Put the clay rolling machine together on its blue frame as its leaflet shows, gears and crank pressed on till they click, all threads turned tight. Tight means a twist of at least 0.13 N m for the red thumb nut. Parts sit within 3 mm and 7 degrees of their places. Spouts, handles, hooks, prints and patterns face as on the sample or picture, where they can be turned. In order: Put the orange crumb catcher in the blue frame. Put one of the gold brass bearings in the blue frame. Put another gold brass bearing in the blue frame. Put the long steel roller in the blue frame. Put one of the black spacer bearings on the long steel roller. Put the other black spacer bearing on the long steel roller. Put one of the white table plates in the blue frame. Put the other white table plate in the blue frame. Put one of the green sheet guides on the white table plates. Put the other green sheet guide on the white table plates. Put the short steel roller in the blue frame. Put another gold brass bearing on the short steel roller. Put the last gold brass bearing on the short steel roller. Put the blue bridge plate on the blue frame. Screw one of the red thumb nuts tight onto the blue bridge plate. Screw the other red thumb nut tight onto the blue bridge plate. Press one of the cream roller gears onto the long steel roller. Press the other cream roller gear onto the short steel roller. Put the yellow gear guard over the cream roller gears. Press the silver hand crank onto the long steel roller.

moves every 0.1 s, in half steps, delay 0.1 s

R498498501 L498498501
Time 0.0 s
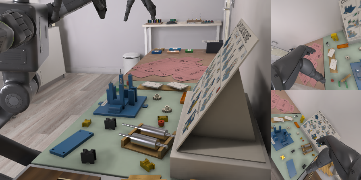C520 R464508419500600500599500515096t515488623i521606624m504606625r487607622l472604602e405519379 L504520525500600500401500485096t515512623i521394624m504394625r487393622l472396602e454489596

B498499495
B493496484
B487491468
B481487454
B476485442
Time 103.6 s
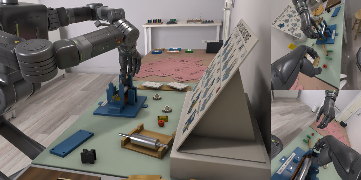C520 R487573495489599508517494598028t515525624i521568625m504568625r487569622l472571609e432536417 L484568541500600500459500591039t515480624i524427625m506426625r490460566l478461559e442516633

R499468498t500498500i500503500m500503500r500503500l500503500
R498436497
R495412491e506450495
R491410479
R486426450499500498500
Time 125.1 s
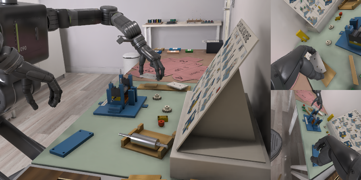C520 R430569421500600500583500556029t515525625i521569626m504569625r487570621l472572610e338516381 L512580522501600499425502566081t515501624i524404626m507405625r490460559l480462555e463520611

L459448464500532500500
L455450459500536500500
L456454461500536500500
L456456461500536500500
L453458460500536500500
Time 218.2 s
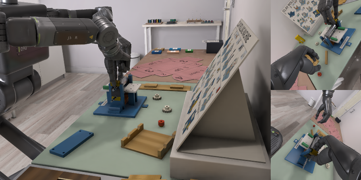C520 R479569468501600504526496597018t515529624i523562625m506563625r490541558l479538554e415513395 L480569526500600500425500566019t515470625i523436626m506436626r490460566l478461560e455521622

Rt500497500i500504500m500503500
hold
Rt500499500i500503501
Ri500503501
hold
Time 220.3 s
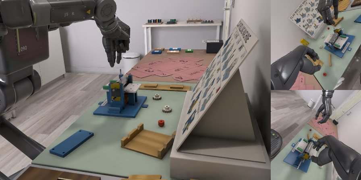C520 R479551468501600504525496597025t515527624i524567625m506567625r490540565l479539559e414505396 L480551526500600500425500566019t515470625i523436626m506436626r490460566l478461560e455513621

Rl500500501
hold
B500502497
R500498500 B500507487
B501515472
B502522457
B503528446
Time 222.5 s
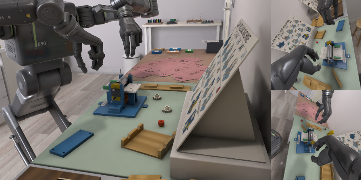C520 R461551451502600503570496571025t515527624i524567625m506567625r490540566l479539559e369505421 L491551501501600500467500595019t515470625i523436626m506436626r490460566l478461560e517513596

R498498501 L498498501t499502500i500496501m500502498
Lt499514502i499483503m499513488
Lt499529501i497469501m499519471
Lt500536498i494466497m500519461
Lt501529496i495475495m501506465
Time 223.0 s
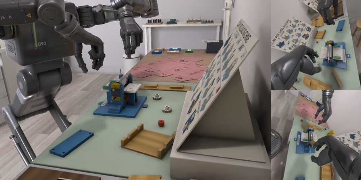C520 R461551451502600503570496571025t515527624i524567625m506567625r490540566l479539559e369505421 L491551501501600500467500595042t514490627i522413628m505453605r490460566l478461560e517513596

Li495487496m501502481
Lm500501492
Li498499500m500500495
hold
hold
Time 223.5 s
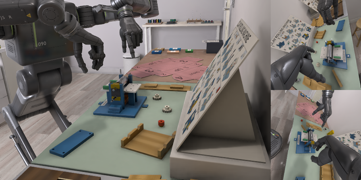C520 R461551451502600503570496571025t515527624i524567625m506567625r490540566l479539559e369505421 L491551501501600500467500595071t515512623i516394623m506457576r490460566l478461560e517513596

R503494498500506500500 L507490505500498500500t500492502i500508502
R509494493500512500500 L519486511498494501500t500487502i500511502
R517508486498522501500 L537494522496490501500t500484501i500511501
R522524483498530501500 L555506531496486501500t499488500i499512500
R526532482498532501500 L570516537497482502500t499491500i499511500
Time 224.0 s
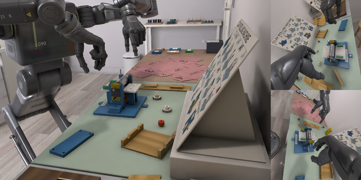C520 R464552448502600502579497562025t515527624i524567625m506567625r490540566l479539559e369505421 L497550505500600498462502593051t516498625i516407626m506456574r490460566l478461560e515515603

R528534481498534501500 L577520539495480504500t500489500i500511500
R527534479498534501500e517490505 L579524542495478504500t500488500i500511500
R525534477498534501500e518486506 L582526543494476502500t500490500i500510500
R524534479498534501500 L587528539494476502500t500499500i500503500
R525536480498532501500 L588530535497478502500t501494499i501508499m500500498r500500498l501499498
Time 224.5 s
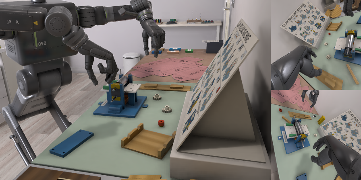C520 R472562443500600501594499534025t515527624i524567625m506567625r490540566l479539559e374503423 L519557515497600493444504583028t515483625i515424626m506456574r490460566l478461560e508519619

R520528484497526500500 L590530524497480502500t500499500i500502500m500500501r501500500l501500500
R513520487499518498500 L591530515496480501500t500498499i500505499m500500501
R505508493499510498500 L591530505496480501500t500492499i500509499m500500498r500500499l500500499
R500502497 L592530497496482501500t500499500i500499500m500499500r499500500l500499500
R497496500500500500500 L589528484496484501500m500500501
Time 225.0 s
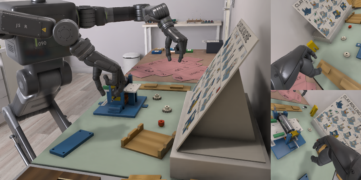C520 R477569439500600500599500516025t515527624i524567625m506567625r490540566l479539559e378502424 L545566520496599489429505570018t515477624i515432625m506457573r490460565l479461559e509521618

R497498500 L589530474496486501500m500500502r500500501l500500501e524504450
L583528463497488500500t500502500
L578524457497490500500
L573524450497492500500
L570522450497492500500
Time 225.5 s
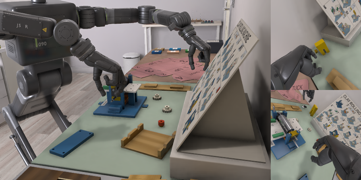C520 R477569439500600500599500516025t515527624i524567625m506567625r490540566l479539559e378502424 L569575511495599486422505562024t515480624i515426625m506456574r490460566l478461560e516524601

L567524450497492500500
L567524450499492498500
L560522453499494498500
L550518460497496500500
L532518472
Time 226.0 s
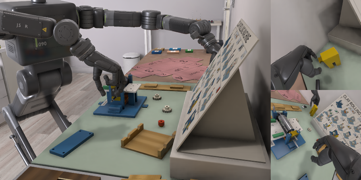C520 R477569439500600500599500516025t515527624i524567625m506567625r490540566l479539559e378502424 L588582499496599484418506557024t515480624i515426625m506456574r490460566l478461560e518529578

L518516484499498498500
L505506491
hold
hold
hold
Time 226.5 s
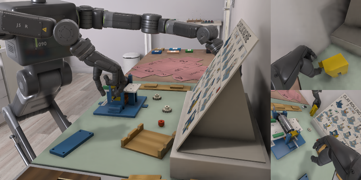C520 R477568439500600500599500516025t515527624i524567625m506567625r490540566l479539559e377502424 L592585496496598483417506556024t515480624i515426625m506456574r490460566l478461560e518531573

hold
hold
hold
R497500500 L494496499
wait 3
L497510500
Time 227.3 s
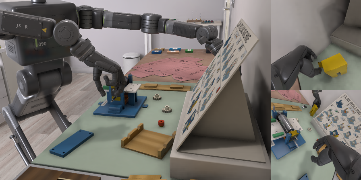C520 R477569439500600500599500516025t515527624i524567625m506567625r490540566l479539559e378502424 L592585496496599483417506555024t515480624i515426625m506456574r490460566l478461560e518531573

L497522500
L496530498503500500500
L499528498e495508481
L497526500
L497520500499500498500
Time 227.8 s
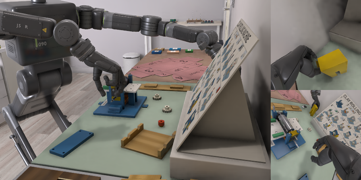C520 R477569439500600500599500516025t515527624i524567625m506567625r490540566l479539559e378502424 L592593495496599484417505556024t515480624i515426625m506456574r490460566l478461560e517534570

L496512501
hold
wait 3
Lt500498500i500502500
Lt500496500i500505500
hold
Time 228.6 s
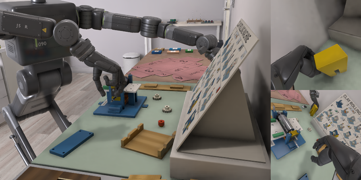C520 R477569439500600500599500516025t515527624i524567625m506567625r490540566l479539559e378502424 L592595496496599484417506556023t515480624i515427625m506456574r490460566l478461560e517535570

Lt500496500i500505500
Lt500496500i500505500
hold
Lt500496500i500505500
Li500505500
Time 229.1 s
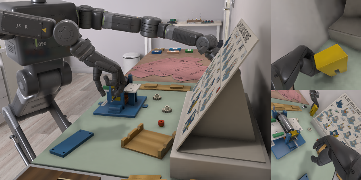C520 R477569439500600500599500516025t515527624i524567625m506567625r490540566l479539559e378502424 L592595496496599484417506556014t516475624i516434625m506457574r490460566l478461560e517535570

Lt500496500i500505500
Lt499496500i499500500
Lt500497500i500504499
Lt500491498i501511497m500500498r500500498l500500499
Lt501484495i503519494m500500497r500500497l501500497
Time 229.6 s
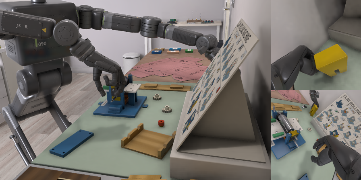C520 R477569439500600500599500516025t515527624i524567625m506567625r490540566l479539559e378502424 L592595496496599484417506556011t515473625i515437626m506456574r490460566l478461559e517535570

Lt501481494i503520493m500500497
Lt501480494i503520493m500500497r500500497l501499497
Lm500500497r500500497l501499498
Lm500500497l500500498
Lm500500497r500500497l500500498
hold
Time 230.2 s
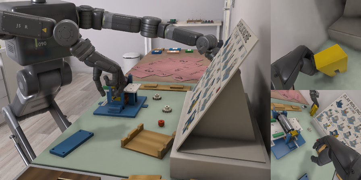C520 R477569439500600500599500516025t515527624i524567625m506567625r490540566l479539559e378502424 L592595496496599484417506556010t515472624i515439626m506456568r490460560l479460554e517535570

Lt502481494m500500497r500499498l501502500
hold
hold
hold
Ll501500500
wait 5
L497490500
L497482500
L497466500
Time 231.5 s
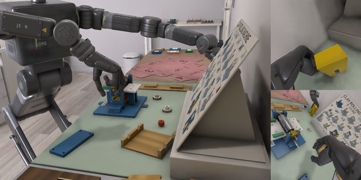C520 R477569439500600500599500516025t515527624i524567625m506567625r490540566l479539559e378502424 L592594496496599484417506556010t515472624i515438626m506456566r490459559l480462554e517534570

L497456502
L491448515
L483448526
L472460552
L460474569e497480594
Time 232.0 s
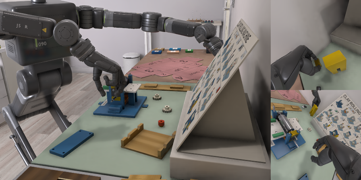C520 R477569439500600500599500516025t515527624i524567625m506567625r490540566l479539559e377502424 L589583502497599484417506556010t515472624i515438626m506456566r490459559l480462554e518528582

L442488569e489482600
L421500552e485488591
L406510520
L400512489
L400514469
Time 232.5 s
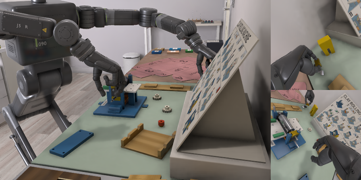C520 R477569439500600500599500516025t515527624i524567625m506567625r490540566l479539559e378502424 L568583511497599484417507555010t515472624i515438626m506456566r490459559l480462554e515526603

L403514461
L410512456
L413512457
L421512461e506508472
L430512463e507508467
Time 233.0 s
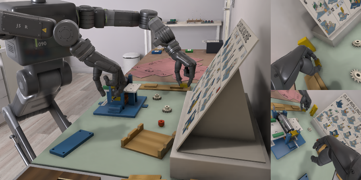C520 R477569439500600500599500516025t515527624i524567625m506567625r490540566l479539559e378502424 L544588500497599484417506555010t515472624i515438626m506456566r490459559l480462554e516528600

L438514467e507510469
L446516474e505512471
L458516479
L470516485
L482518494
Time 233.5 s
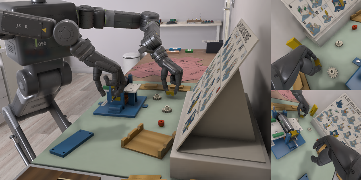C520 R477569439500600500599500516025t515527624i524567625m506567625r490540566l479539559e378502424 L532592493496599484417506555010t515472624i515438626m506456566r490459559l480462554e517532593

L493516498
L497508500
hold
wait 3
L500498500
hold
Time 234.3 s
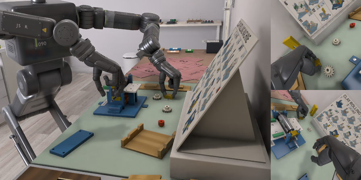C520 R477569439500600500599500516025t515527624i524567625m506567625r490540566l479539559e378502424 L531595493496599484417506556010t515472624i515438626m506456566r490459559l480462554e517533592

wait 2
Lt501490497i502510497l499500500
Lt501500500i500501500l500500501
Lt500501500i500499500l501500500
Lt500501500i500498500l501500500
Lt500501500i500498500
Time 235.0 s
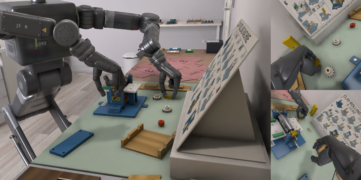C520 R477569439500600500599500516025t515527624i524567625m506567625r490540566l479539559e378502424 L531595493496599484417506556013t516474624i515437626m506456566r490459559l479462554e517533592

Lt500502500i500497500
Lt500508500i500491500m500500502r500500502l500500501
Lt500509500m500499504r500501504l500500502
Lt500504500m500500504r500501504l500499504
L498498501m500500506r500500504
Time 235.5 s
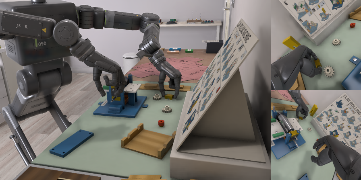C520 R477569439500600500599500516025t515527624i524567625m506567625r490540566l479539559e378502424 L531595493496599484417506556025t515482624i515427626m506456569r491460562l479462556e517533592

Lm500501505r500499503l500499503
Lr500500502
Lt499499500r500500502
hold
Lt499498500
L498490501
L498476501
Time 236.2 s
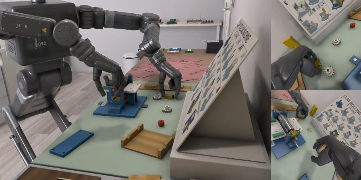C520 R477569439500600500599500516025t515527624i524567625m506567625r490540566l479539559e378502424 L531595493496599484417506556023t515480624i515427626m506457574r491460566l479461559e517533593

L497464500t500499500
L497462500
L497472500
L497486500
hold
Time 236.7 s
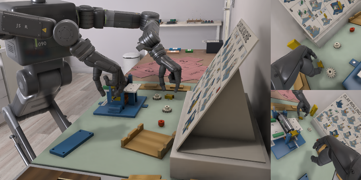C520 R477569439500600500599500516025t515527624i524567625m506567625r490540566l479539559e378502424 L531588493496599484417506556022t515479624i515427626m506457574r491460566l479461559e517530593

hold
Lt500501500i500499500m500500501
L498496501t500508501i501491501m499499511
Lt500520501i502482501m498488533
Lt500528499i506473499m497459547
Lt501525497m499446539
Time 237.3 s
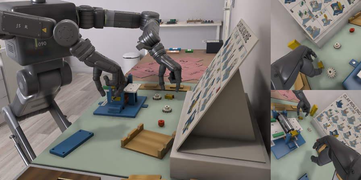C520 R477569439500600500599500516025t515527624i524567625m506567625r490540566l479539559e378502424 L531587493496599484417506556043t515492626i517414627m505453597r491460566l479461559e517530593

Li506485497m502450518
hold
Lt500503500i502497499m502488499
hold
hold
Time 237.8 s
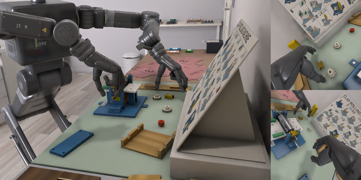C520 R477569439500600500599500516025t515527624i524567625m506567625r490540566l479539559e378502424 L531587493496599484417506556096t515512623i524394624m506395625r491460566l479461559e517530593

R496496501 Lt500497501i500501501m500501500
R490488503 L497488500500506500500t500488501i500510501m500506500
R479482506 L499478498500516497500t500484501i500515501m500512500
R459486512e468480498 L500480500500526497500t500486500m500512500
R440494517 L498488501500532497500t500488500i500510500m500512500
